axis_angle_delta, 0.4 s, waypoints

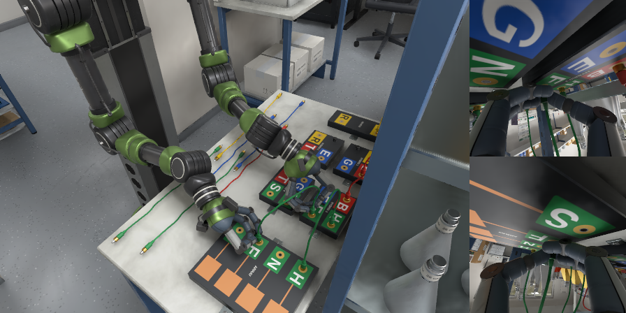R 642 -247 39, 71 23 -67, -48 85 -21, 0, tips 0 -6 126, 12 1 128, -12 20 131. L 708 -91 38, 60 -44 -67, 74 62 25, 0, tips 0 8 127, 12 -2 127, -12 -17 132. Base. Camera 878 -567 689, -48 55 -69, 79 61 -7

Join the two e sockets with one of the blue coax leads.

right position: -3.8 -0.3 1.5; rotation: -0.79 0.50 0.35 7.9; gripper: 2.1; thumb: 0.0 -1.3 0.3; index: 0.0 1.6 0.2; middle: 0.0 -0.1 -0.1
left position: -5.4 2.3 2.2; rotation: 0.86 0.48 -0.15 6.6; gripper: 2.0; thumb: 0.0 1.1 0.2; index: 0.0 -1.5 0.3; middle: 0.0 -0.1 -0.1
base: 0.0 0.0 0.0
